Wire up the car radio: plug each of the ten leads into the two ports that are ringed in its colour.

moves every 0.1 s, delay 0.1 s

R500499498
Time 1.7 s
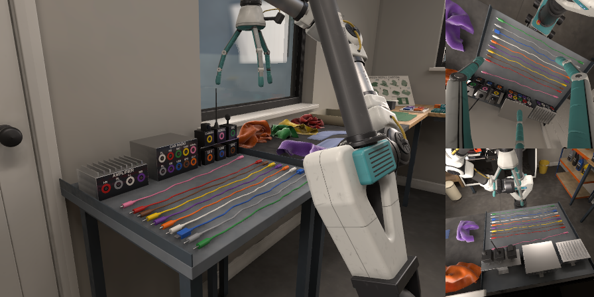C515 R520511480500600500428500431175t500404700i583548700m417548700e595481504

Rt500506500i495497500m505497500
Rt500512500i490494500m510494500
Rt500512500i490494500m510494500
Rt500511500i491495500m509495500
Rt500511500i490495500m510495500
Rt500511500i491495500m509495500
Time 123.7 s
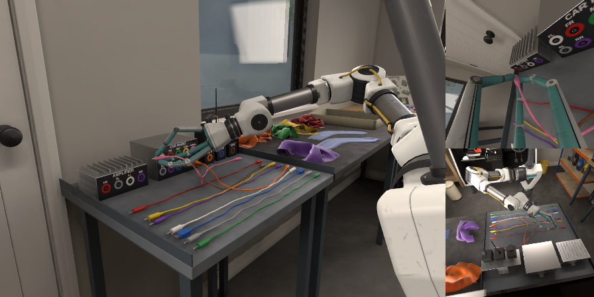C515 R458563456408538493538592504005t500481698i503502699m495502699e609508478

R517496514500511500500e515498499
R522496522500517501500e526533518
R527494533500522503500e529546522
R530493537501524504500e527538516
R531494537501525504500e522525509
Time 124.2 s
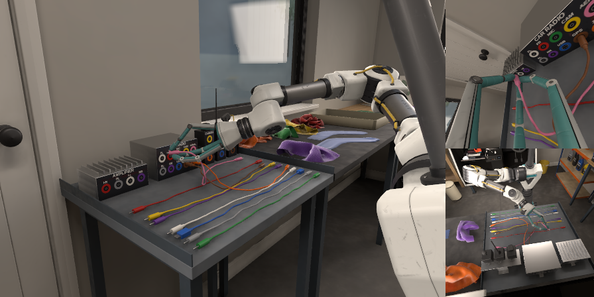C515 R467562467408537511536593496005t500481698i503502699m495502699e617513481

R529497536501524503500e516516505
R528500536501524503500e511510503
R527504537502524503500
R525508537502524503500
R520513536502524502500
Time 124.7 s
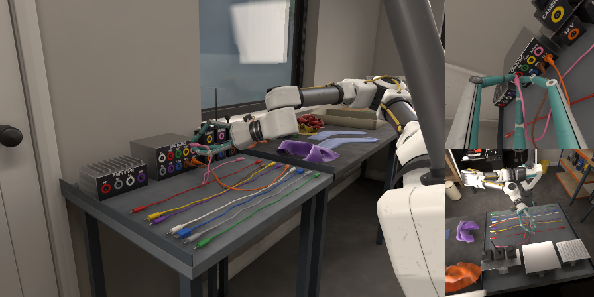C515 R480562486416531544528595486005t500481698i503502699m495502699e624520483

R513518532502522502500e480506504
R504522525502515501500
R499521517501508501500
R498514509
R499506503
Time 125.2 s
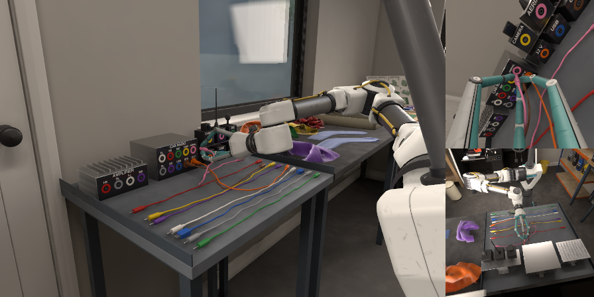C515 R485570499428529563522596481005t500481698i503502699m495502699e617524485

hold
hold
hold
hold
hold
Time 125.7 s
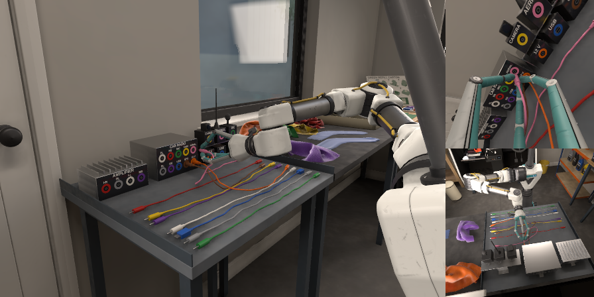C515 R484571500428529563521596481005t500481698i503502699m495502699e617525485

hold
hold
R494501505500497499500
R489502510499495499500
R488503513
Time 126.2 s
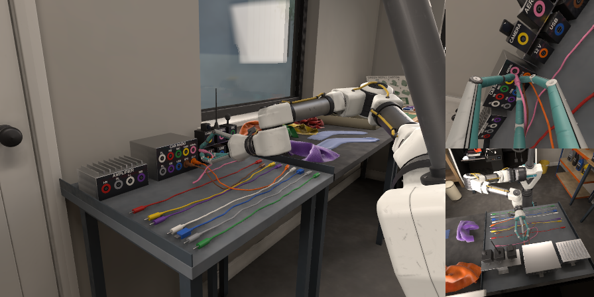C515 R483572501427529562522596481005t500481698i503502699m495502699e617525485

R490501510e497500500
R492499505e495499500
R494498503
R495498502
R496499502
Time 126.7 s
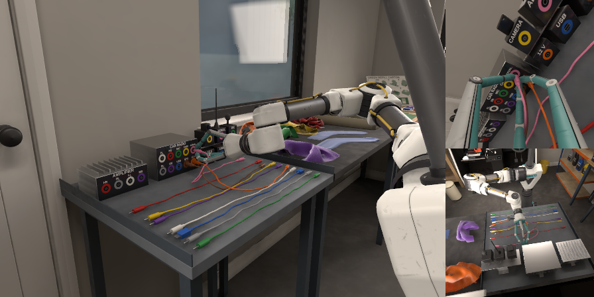C515 R479573505426530560523595481005t500481698i503502699m495502699e616525485

R496499502
R497499502
R497499502
R497499502
R497499502
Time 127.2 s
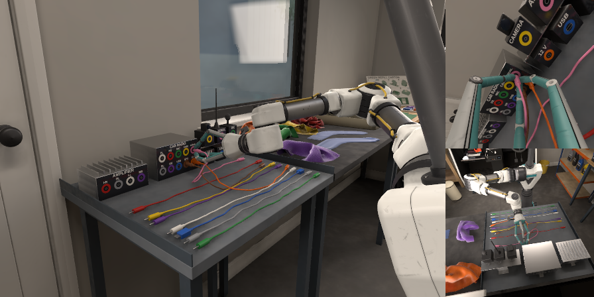C515 R478573505425530560523595481005t500482698i503502699m495502699e615526486

hold
hold
R496499503t500518494i476486487m524487488
R495499505t500520493i473484485m527485486
R493499506t500520493i472484484m527484485
R493500507
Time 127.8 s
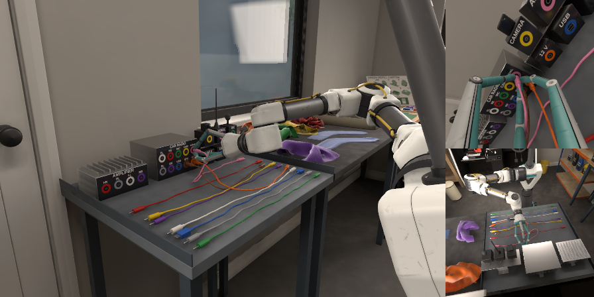C515 R478572506425530560523595481004t500484697i503503699m496503699e615526486

R493500506
hold
hold
R498499501
R500499499
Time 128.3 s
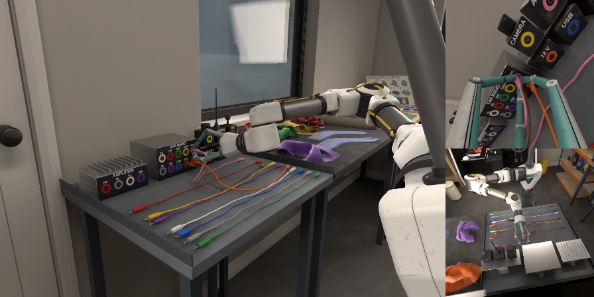C515 R477572507425530560523596481004t500485696i503503699m496504699e614526486

R501499498
R502499497
hold
hold
hold
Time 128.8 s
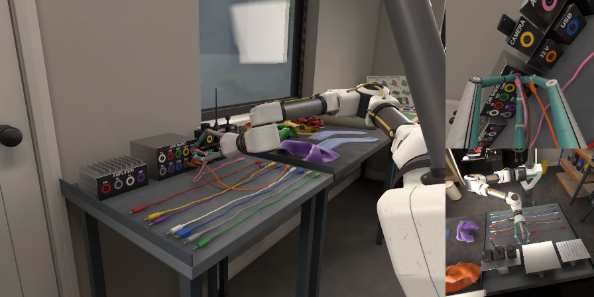C515 R477572507426530560523596481004t500484697i503502699m496503699e614526486

Rt500517495i476485486m524486487
Rt500510499i489493494m511493494
Rt500502501i505503499m495502499
Rt500500502i511506501m490505501
Ri512506501m489505501
Rt500500501m492504501
R500497499i503501500m498502500
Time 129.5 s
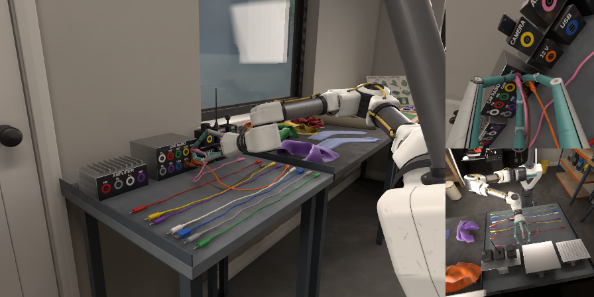C515 R477572506426530560523595481018t500483699i513507699m487507699e615526486

R500493499t500501501i499500500
R500492499m501500500e500495498
R500493498e501495499
Re499499499
Rt500499500
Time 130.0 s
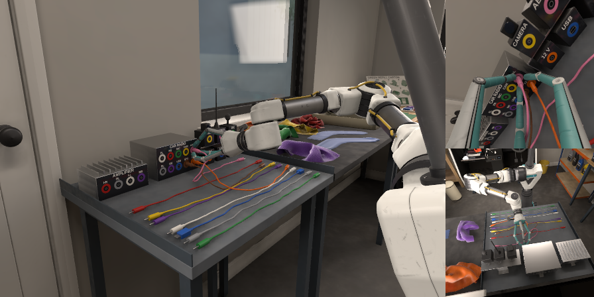C515 R477571506426530560523595481021t500484700i515509700m485509699e615524485

hold
hold
Rt500500499
R500497499
R503491497499504498500
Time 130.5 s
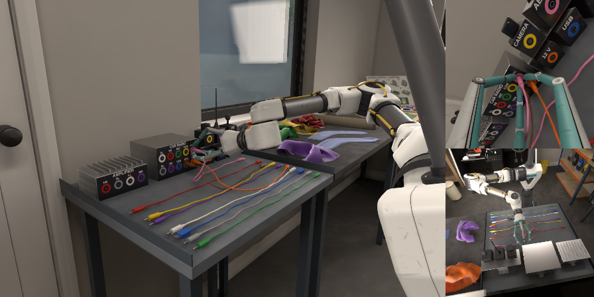C515 R477570506426530560523595481021t500483699i514509700m485509699e615524485

R506484494498508497500
R508480493497514496500
R508481494495518495500e473478491
R510483496494521495500e470478490
R511484499494521495500e471479489
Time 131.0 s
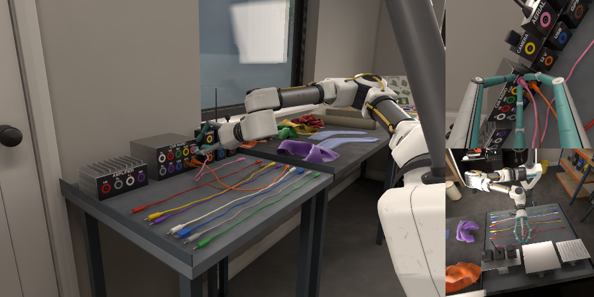C515 R481565506438536570524593473021t500484699i514509700m485509699e610519483

R514488501493522495500
R515491504493522495500
R516494506492522496500
R516496508493521496500
R515499509492521497500
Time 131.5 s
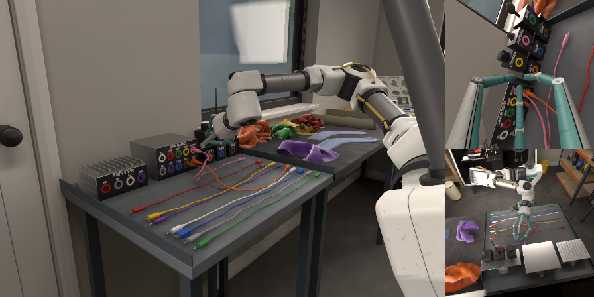C515 R489562508465548581519588456021t500484699i514509700m485509699e598511479

R514502510492521497500
R513503511492522498500e478499494
R513504511492522499500e477502495
R513505511492522500500e479504496
R513506511492521500500
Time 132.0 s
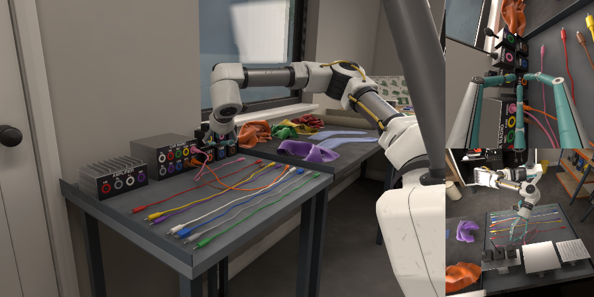C515 R497564513493559581504581441021t500484699i514509700m485509699e589510476

R512508512492521500500
R512508512492521501500
R511509512492521501500
R511509513492521502500
R511510512492521502500e483508497
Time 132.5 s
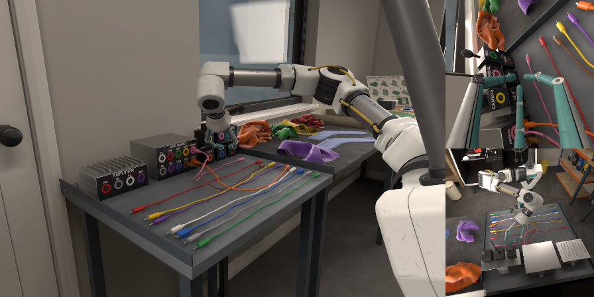C515 R504569519519570569481572433021t500484699i514509700m485509699e580514475

R510510512493521503500e483505495
R509510511493521504500e484507496
R508510510493521504500e484513498
R508511509493520505500e485515500
R507510509494518504500
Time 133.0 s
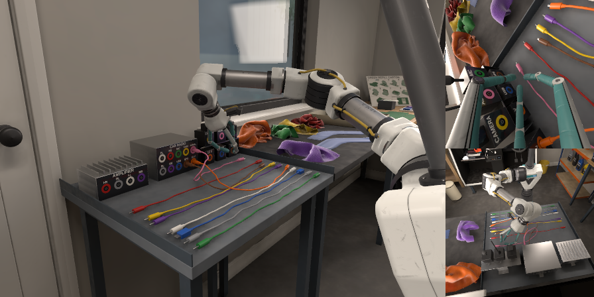C515 R509574523534577554459563435021t500484699i514509700m485509699e574516473

R505506505497512503500
hold
hold
R500498498500500500500
hold
hold
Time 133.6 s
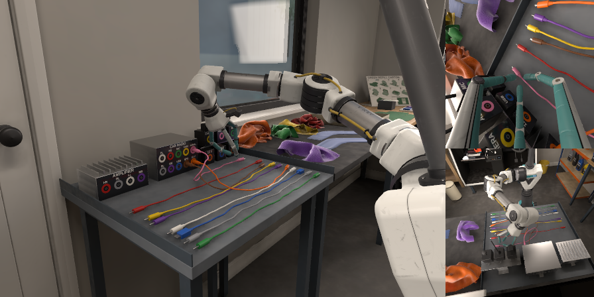C515 R510577524538581545448559438021t500483699i514509700m485509699e571519473

R508501509500501500500
R516504519500502500500
R520510525
R518514522500502500500
R511515513
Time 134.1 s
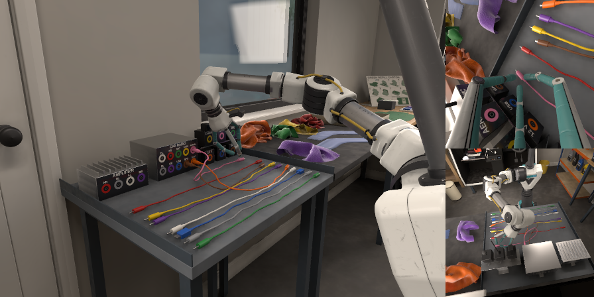C515 R514579529539581544447559439021t500484699i514509700m485509699e574520475

R505514505
R501512500
R501510499
R501508499
R500505498
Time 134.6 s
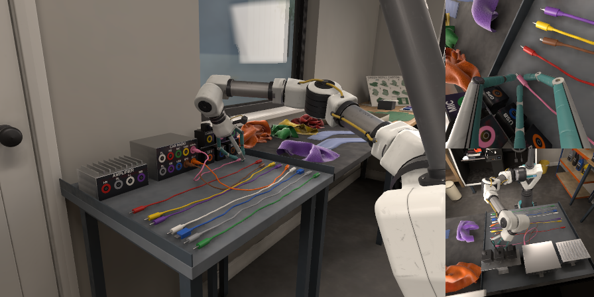C515 R517585533539581544446559440021t500484699i514509700m485509699e576523477

hold
R500503499i501503501
Rm500503501
Rt500504500i496501501m504501501
hold
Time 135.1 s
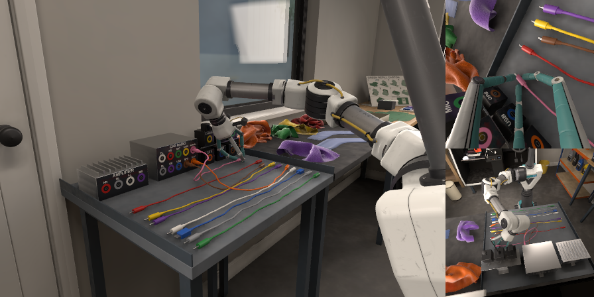C515 R517586533539581544446559440018t500484699i514505699m485506698e575524477

Rt500504501i496500501m504501501
Rt500499500i500503501m504501501
Rt500502499i496501499m503501499
Rm503501499
Rt500503499m502502499
hold
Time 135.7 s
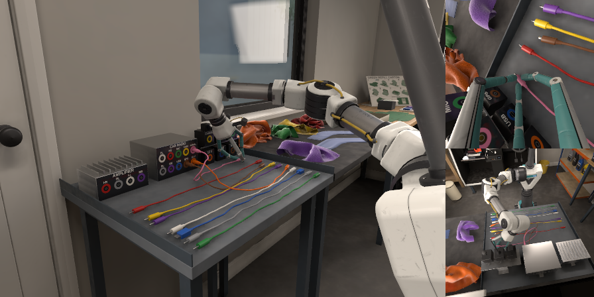C515 R517586533539581544446559440011t500487699i511503699m489504698e575524477

Ri497501500
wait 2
R504480501
R509461503499500501500
R521453509499500502500
R534462512498500502500
R542482518498500502500
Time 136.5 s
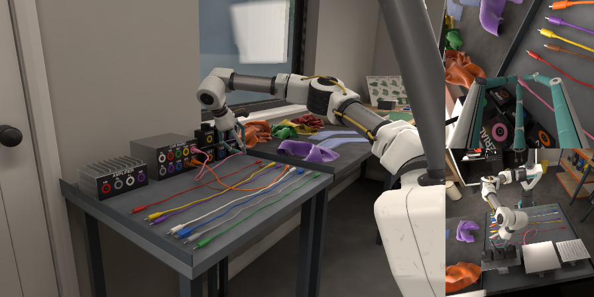C515 R520577535538581544446558439011t500489698i511505699m489506699e578520477

R543496519
R533511516499499501500
R521520512499499501500
R509519507
R503510502
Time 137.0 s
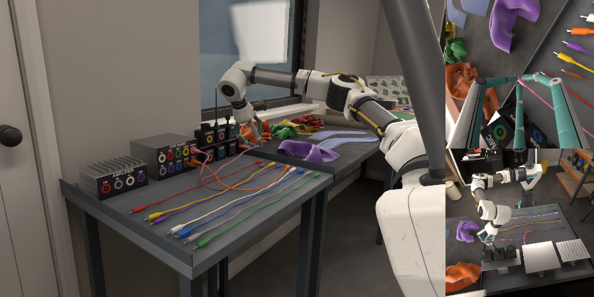C515 R535578543536584542445555437011t500489698i511505699m489506699e594521482

hold
hold
hold
R498502497506500495500
R497505494512500490500i499500500m501500500
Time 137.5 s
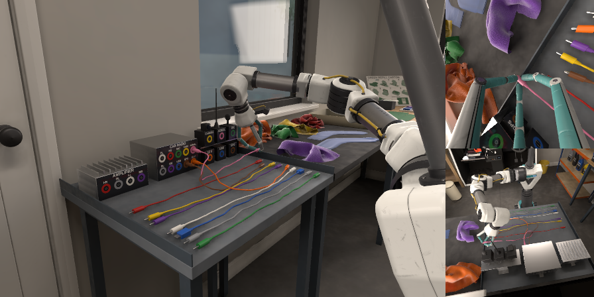C515 R536579543536583542445555437011t500489698i511505699m489506699e594521482

R495508492516500486500t500499500i501500500m499500500
R495510492517500485500t500499500i501501500m499501500
R496510494517500484500t500498500i502502500m498502500
R497510495516500485500e469505492
R498506496512500490500t500502499
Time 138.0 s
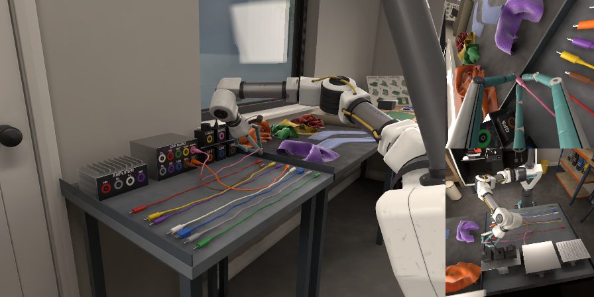C515 R535581542549565557457576451016t500484699i512506699m487506699e586521480

R500503498506500495500t500504499
Rt500506499
Rt500500501i497500500m501500501
R500500498t500499500i495499500m503499501
R500500498i495498500m504499501
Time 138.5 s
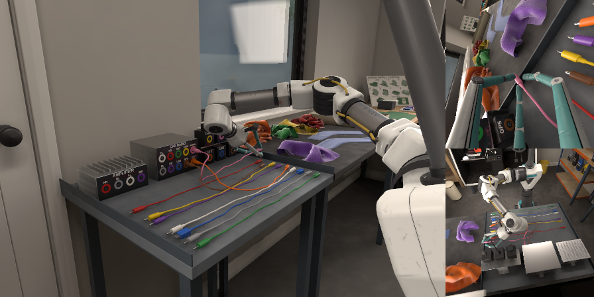C515 R535582542555554564464584460019t500481700i512506699m486507699e581521478

Ri496497500m505498500
Rt500501500i496497500m505497500
Ri496498500m505497500
Ri495498500m505497500
Ri499500499m502499499
